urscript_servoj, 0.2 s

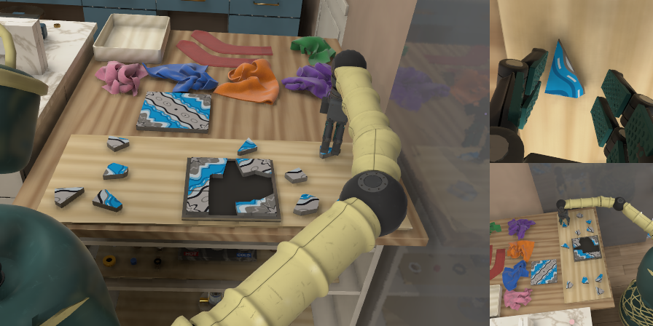R joints 103 13 81 53 104 93 -77, 964 -29 879, 0 1 -100, -90 -44 0, 56. Torso joints 421. Base. Camera -63 -492 1615, 64 47 -60, 63 -77 6
servoj([1.7955, 0.2343, 1.4175, 0.9335, 1.8143, 1.6188, -1.3413])
rq_move(128)
set_torso([0.421])
set_base([0.000, 0.000, 0.0000])

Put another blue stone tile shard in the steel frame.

servoj([1.7924, 0.2333, 1.4157, 0.9336, 1.8115, 1.6138, -1.3406])
set_base([0.000, 0.000, -0.0003])
